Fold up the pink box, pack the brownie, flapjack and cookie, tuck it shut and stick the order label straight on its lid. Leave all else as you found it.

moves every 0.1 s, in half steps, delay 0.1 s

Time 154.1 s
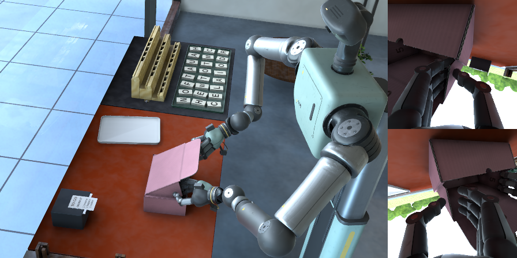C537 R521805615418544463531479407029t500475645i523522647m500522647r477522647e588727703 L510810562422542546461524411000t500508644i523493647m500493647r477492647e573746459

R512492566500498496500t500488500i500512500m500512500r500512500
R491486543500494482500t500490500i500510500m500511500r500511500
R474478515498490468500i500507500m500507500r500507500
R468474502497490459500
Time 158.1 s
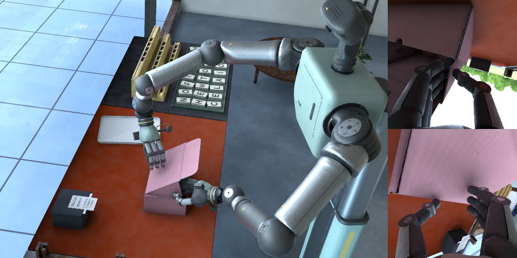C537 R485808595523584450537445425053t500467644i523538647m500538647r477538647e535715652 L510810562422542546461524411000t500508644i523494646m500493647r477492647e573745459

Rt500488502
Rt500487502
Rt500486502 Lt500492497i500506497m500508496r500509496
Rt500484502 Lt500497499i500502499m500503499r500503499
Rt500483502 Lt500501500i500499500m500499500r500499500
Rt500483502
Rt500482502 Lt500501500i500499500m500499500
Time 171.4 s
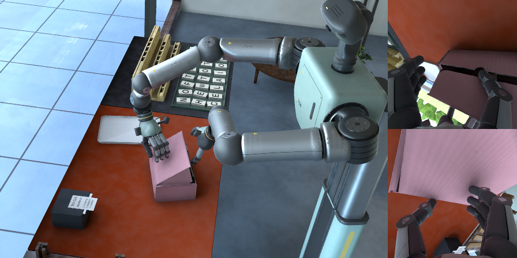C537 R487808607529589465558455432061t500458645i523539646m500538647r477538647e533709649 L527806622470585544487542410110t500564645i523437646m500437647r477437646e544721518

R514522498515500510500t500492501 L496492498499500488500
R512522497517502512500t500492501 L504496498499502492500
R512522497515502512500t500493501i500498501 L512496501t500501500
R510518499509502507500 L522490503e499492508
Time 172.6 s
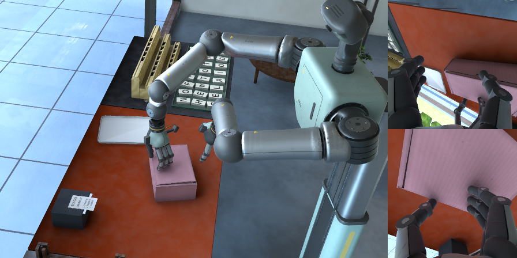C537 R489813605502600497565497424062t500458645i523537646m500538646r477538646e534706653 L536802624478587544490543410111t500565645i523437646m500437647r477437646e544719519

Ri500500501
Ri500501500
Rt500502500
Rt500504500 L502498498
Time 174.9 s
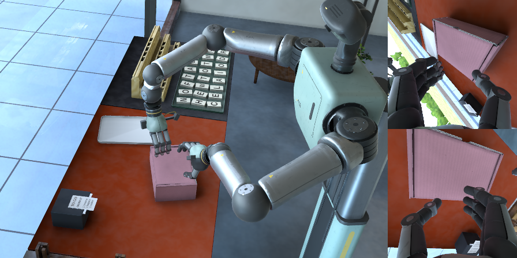C537 R490799610523592469525463410032t500474645i523525647m500524646r477525647e538704662 L509794580452562563514576436065t500546645i523466646m500464646r477466646e557724463

R508478521470544468500t500507498i500497499m500497499r500497499e507508511 L436502430522482505500t500490500i500512500m500512500r500511500e540516452
R508478521470544468500t500501500i500499500m500499500r500499500e508516513 L470500464t500490500i500511500m500511500r500511500e519508480
R508486517477534475500t500502500i500498500m500498500r500498500 Lt500489500i500505500m500506500r500505500e502504498
R505492511487516488500t500505499i500497500m500497500r500497500 Lt500488500i500504500m500504500r500504500
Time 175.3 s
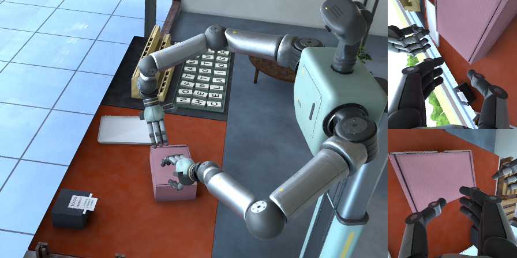C537 R491795614528579446491446417025t500478644i523522646m500521646r477521646e540707666 L502794573448557564516580442042t500535645i523477647m500475646r477477646e563726457

R504496502496504498500t500516494i500491498m500492498r500491498 Lt500488500m500504500
Rt500500501i500498500m500499500r500499500 Lt500498500i500501500m500500501r500501500
Rt500504500i500497500m500498500r500497500 Lt500494498i500505499m500505499r500505499
Rt500493503i500502501m500502501r500502501 Lt500499500i500501500m500501500r500501500
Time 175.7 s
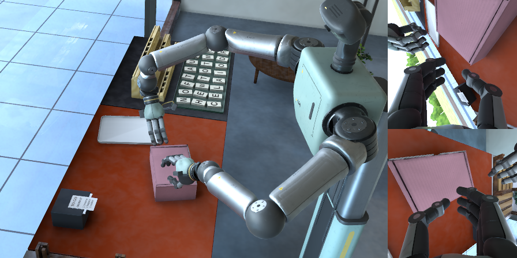C537 R491795614528578445490445417015t500485643i523517646m500518646r477517646e540707667 L502794573448557564516580442031t500527644i523480646m500479646r477480646e563726457

Lt500496500m500501500
R504500498 L504498502t500497501
Lt500498500
R504498497 Lt500490497i500505499m500506499r500505499
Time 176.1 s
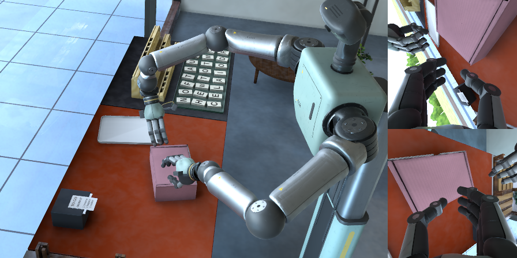C537 R491795614528578445490445417021t500480645i523518646m500519646r477518646e540707667 L502794574448557564516580442029t500525645i523480646m500479646r477480646e563726457

Lt500499500i500499500m500501500r500499500
Lt500497500i500501500m500502500r500501500
L504498498t500502502i500497501m500498501r500497501
Lt500501501 B502493504
Lm500498500 B505480511
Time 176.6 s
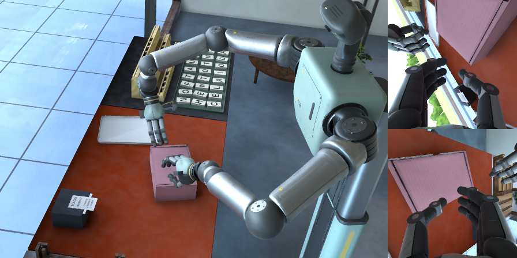C537 R491795614528578445490445417021t500480645i523519646m500519646r477518646e540707667 L502793573448556564516580442024t500522645i523480647m500480647r477480646e563726458

B508465519
L497500510500500500500 B511454524
L498500514 B514447527
B515443529
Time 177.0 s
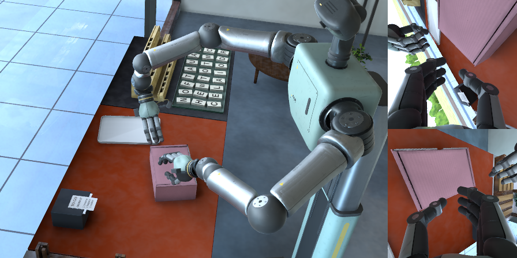C537 R481795622532579447496445416021t500480645i523519646m500519646r477518646e527707677 L496793582443556560520580444026t500522645i523479647m500479647r477479647e564727470

B514444530
B513449528
R507496495 B511459523
B508469517
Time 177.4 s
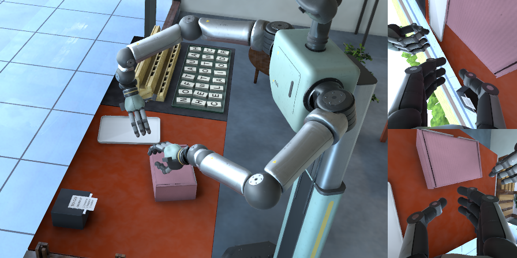C537 R469795631537578450503445417021t500480645i523519646m500519646r477518646e510707690 L486794592438556555525580446026t500522645i523479647m500479647r477479647e565727486

B504483510
hold
hold
hold
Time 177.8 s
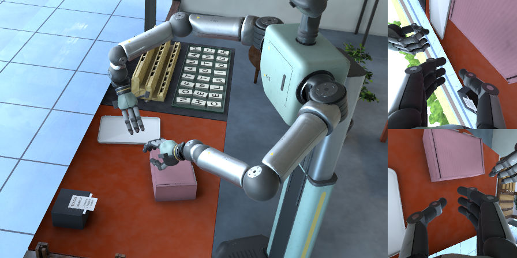C537 R466795631537578450505445417021t500480645i523519646m500519646r477518646e506707692 L485794594437556554526580446026t500522645i523479647m500479647r477479647e565727488

hold
hold
hold
hold
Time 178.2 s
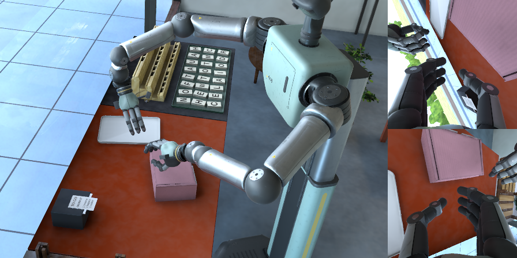C537 R467795631537578451505445417021t500480645i523519646m500519646r477518646e506707691 L485794593437556554526580446026t500522645i523479647m500479647r477479647e565727489

hold
hold
L481514455509490505500
L456532414521482509500
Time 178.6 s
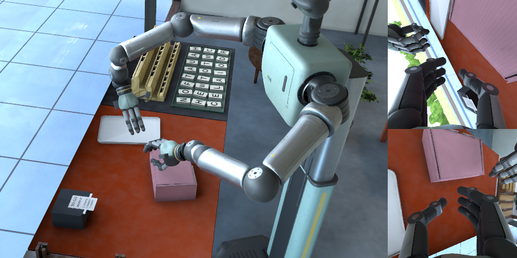C537 R467795631537578450505445417021t500480645i523519646m500519646r477518646e506707692 L485793593437555554525581447026t500522645i523479647m500479647r477479647e566728488

L447540393525478509500
L447536393525478511500e535534492
L448538397525478511500e526534501
L448538399523478511500e519540510
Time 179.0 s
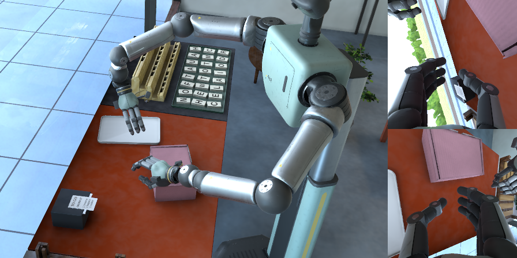C537 R467795631537578451505445416021t500480645i523519646m500519646r477518646e506707691 L472802570425541552527591467026t500522645i523479647m500479647r477479647e575736485

L447536407521478511500e509544521
L442534416521480511500e496546534
L424538442515486508500e469546559
L413540471508490503500
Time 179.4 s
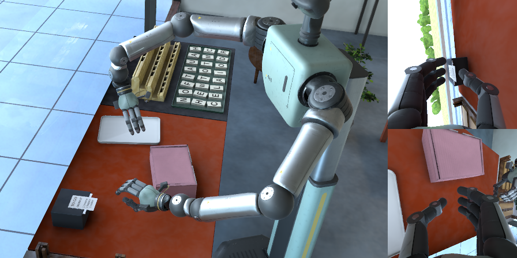C537 R467795631537579451505445416021t500480645i523519646m500519646r477518646e506707692 L459810551415528545524596486026t500522645i523479647m500479647r477479647e574745492

L440524493
L482506500500498500500
L500496500
hold
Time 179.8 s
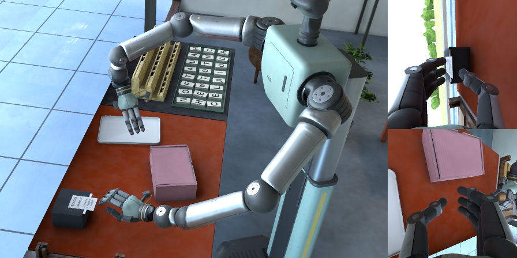C537 R466795631537578450505445417021t500480645i523519646m500519646r477518646e506707692 L448815548414526543523597489026t500522645i523479647m500479647r477479647e570748499

hold
hold
hold
L500498502
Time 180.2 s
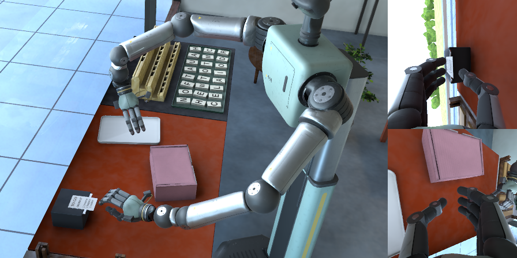C537 R467795631537578451505445417021t500480645i523519646m500519646r477518646e506707691 L449815548414526543523597488026t500522645i523479647m500479647r477479647e569748499

L500496502
hold
hold
hold
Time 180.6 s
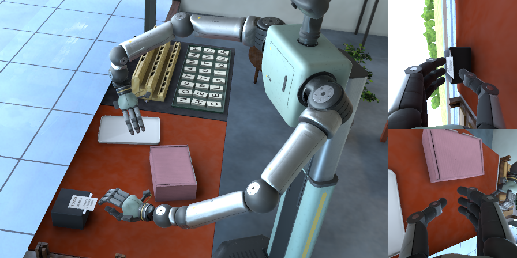C537 R467795631537578451505445417021t500480645i523519646m500519646r477518646e506707692 L448815549414526543523597488026t500522645i523479647m500479647r477479647e569748499

L471508503t500497500i500503500m500503500r500503500
L445518507500502500500t500497499i500503499m500502499r500502499
L446512512t500499500i500502500m500501500r500502500
L463502506t500499500i500501500r500501500
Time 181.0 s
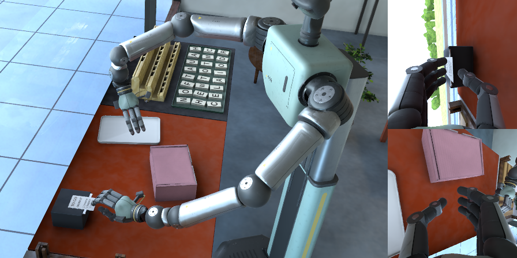C537 R467795631537578451505445417021t500480645i523519646m500519646r477518646e506707691 L438818550414526544523597488022t500520645i523481647m500481646r477481646e563751510

L482496500t500496499i500502500m500502500r500502500
Lt500501500i500501500m500499500r500501500
Lt500500501m500501500
Lt500500501i500502500m500501500r500501500
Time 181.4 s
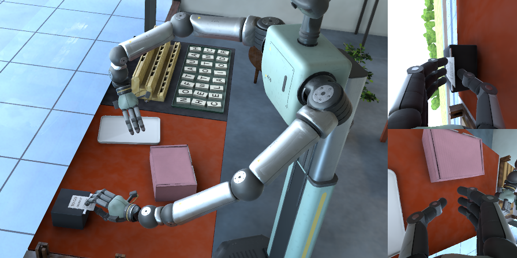C537 R467795631537578450505445417021t500480645i523519646m500519646r477518646e506707692 L437818550414526544523597488021t500520645i523482647m500481646r477482646e561751513

Lt500496500i500505500m500504500r500505500
Lt500494500i500505500m500504500
Li500505500m500504500r500505500
Lt500495500i500505500m500504500r500505500
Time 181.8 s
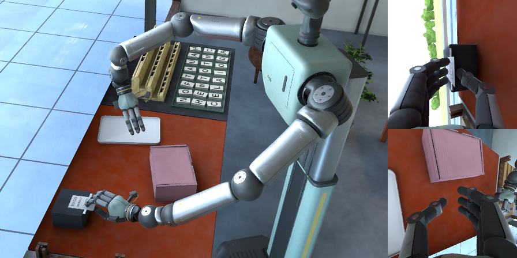C537 R467795631537578450505445417021t500480645i523519646m500519646r477518646e506707692 L437818550414526544523597488013t500515645i523487647m500485646r477486647e561751513

Lt500495500i500505500m500504500r500505500
Lt500495500i500505500m500504500r500505500
Lt500495500i500505500m500504500r500505500
Lt500495500i500504500m500505500r500505500
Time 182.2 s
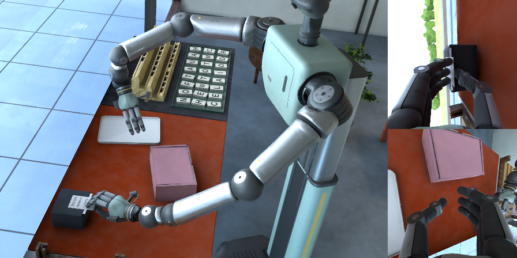C537 R467795631537578450505445417021t500480645i523519646m500519646r477518646e506707692 L437818550414526544523597488003t500510645i523492647m500490646r477493647e561751513

Lt500495500i500501500m500505500
Lt500499499i500501499m500505500r500501499
Lt500497498i500504498m500500499r500502499
Lt500493497i500506498m500501499r500504499
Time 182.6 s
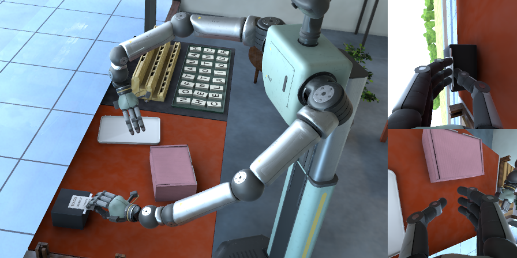C537 R467795631537578451505445417021t500480645i523519646m500519646r477518646e506707692 L437818550414526544523597488000t500510646i523492647m500493647r477494647e561751513

Lt500490495i500507497m500502498r500505498
Li500507498m500503499
Lt500490496
hold
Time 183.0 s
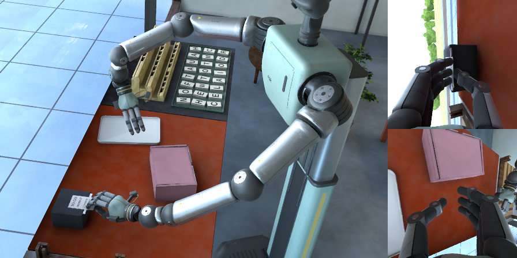C537 R467795631537578451505445417021t500480645i523519646m500519646r477518646e506707692 L437818550414526544523597488000t500508645i523493647m500493646r477495647e561751513

hold
Lt500491496i500507497
hold
hold
L506498499
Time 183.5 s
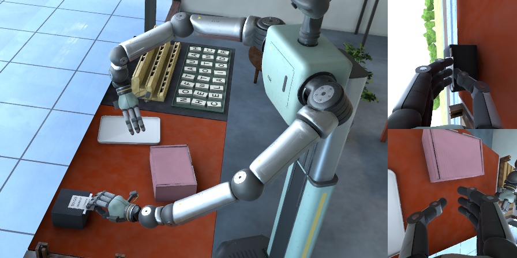C537 R467795631537578450505445417021t500480645i523519646m500519646r477518646e506707692 L437818550414526544523597488000t500508645i523493647m500493646r477494647e561751513

hold
hold
hold
R539506462500510500500 L504494498
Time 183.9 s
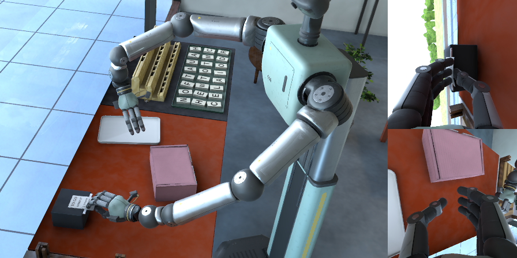C537 R467795631537578450505445417021t500480645i523519646m500519646r477518646e506707692 L437817550414526544523597488000t500507645i523494647m500492646r477494647e561751513

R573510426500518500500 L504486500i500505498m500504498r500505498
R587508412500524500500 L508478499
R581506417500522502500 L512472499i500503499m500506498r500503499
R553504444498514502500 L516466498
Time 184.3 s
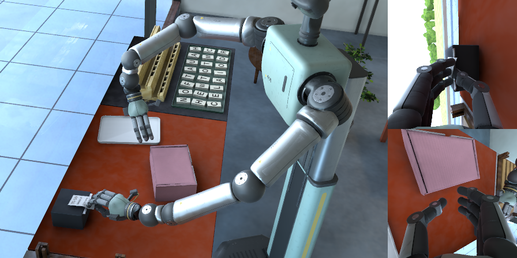C537 R481797617531579446493446416021t500480645i523519646m500519646r477518646e513716704 L437815550414526544523597488000t500506644i523497646m500491646r477498645e562749508

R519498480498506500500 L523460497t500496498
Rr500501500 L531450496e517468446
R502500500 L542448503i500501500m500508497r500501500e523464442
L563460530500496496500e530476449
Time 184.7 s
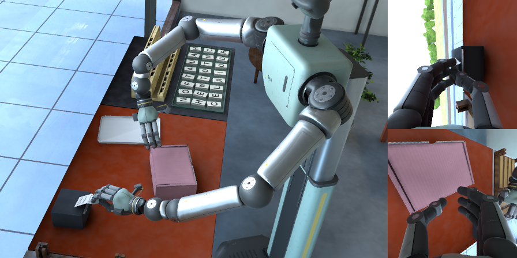C537 R485798612528578445490445417021t500480645i523519646m500519646r477519646e514717705 L443806550414526544523597488000t500505644i523499645m500491647r477499645e567742496

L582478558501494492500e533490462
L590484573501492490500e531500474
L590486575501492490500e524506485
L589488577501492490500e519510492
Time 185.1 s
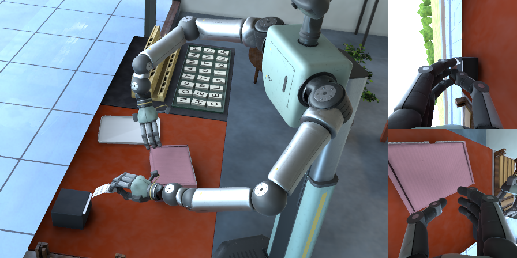C537 R485797612528578445490445417021t500480645i523519646m500519646r477519646e514717705 L459800562414531539530595490000t500505644i523499645m500491647r477499645e575741489

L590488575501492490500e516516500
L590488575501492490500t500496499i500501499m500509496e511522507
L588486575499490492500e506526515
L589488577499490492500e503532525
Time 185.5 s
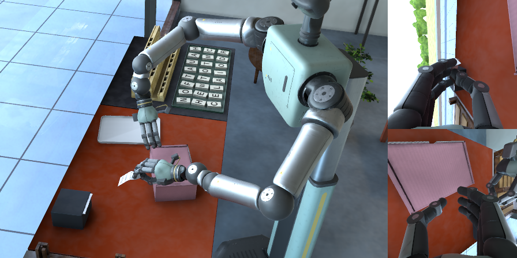C537 R485798612528578445490445417021t500480645i523519646m500519646r477519646e514717705 L478798577414538534538592493000t500505644i523500645m500491647r477499645e578745489

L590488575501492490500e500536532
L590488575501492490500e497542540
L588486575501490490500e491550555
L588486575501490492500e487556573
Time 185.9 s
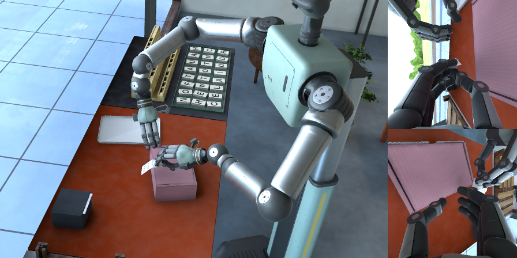C537 R485798612528578445490445417021t500480645i523519646m500519646r477519646e514717705 L500795596415545527546589497000t500505644i523500644m500491647r477499645e577754498

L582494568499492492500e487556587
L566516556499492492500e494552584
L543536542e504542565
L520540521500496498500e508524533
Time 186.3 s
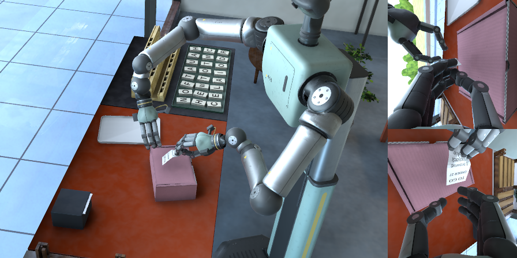C537 R485798612528578445490445417021t500480645i523519646m500519646r477519646e514717705 L513798608417550523552586499000t500505644i523500644m500491647r477499645e576765514

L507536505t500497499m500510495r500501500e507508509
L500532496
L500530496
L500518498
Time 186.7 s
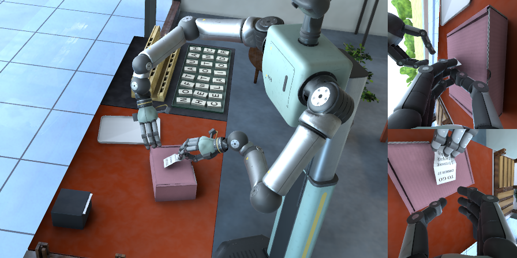C537 R485798612528578445490445417021t500480645i523519646m500519646r477519646e514717705 L514805609417551522552585499000t500505644i523500644m500492647r477500645e578767516

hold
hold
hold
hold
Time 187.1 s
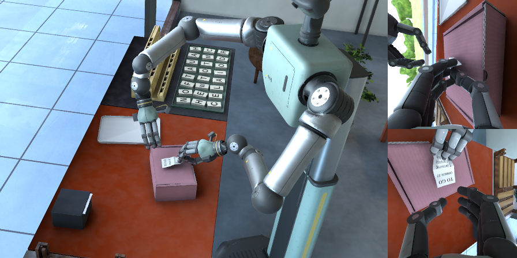C537 R485798612528578445490445417021t500480645i523519646m500519646r477519646e514717705 L513807609417551523552585499000t500505644i523500644m500492647r477500645e578767516

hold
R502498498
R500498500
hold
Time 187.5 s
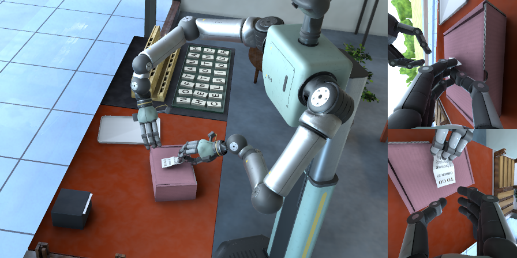C537 R485798612528578445490445417021t500480645i523519646m500519646r477519646e514717705 L513807609417551523552585499000t500505644i523500644m500492647r477500645e578767516

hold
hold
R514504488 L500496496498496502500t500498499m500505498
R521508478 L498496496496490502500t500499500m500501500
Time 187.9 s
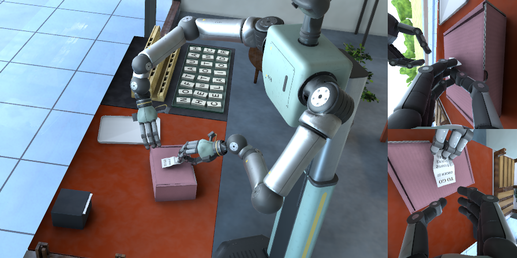C537 R485798612528578445490445417021t500480645i523519646m500519646r477519646e514717704 L513807609417551522552585499000t500505644i523500644m500492647r477500645e578767516

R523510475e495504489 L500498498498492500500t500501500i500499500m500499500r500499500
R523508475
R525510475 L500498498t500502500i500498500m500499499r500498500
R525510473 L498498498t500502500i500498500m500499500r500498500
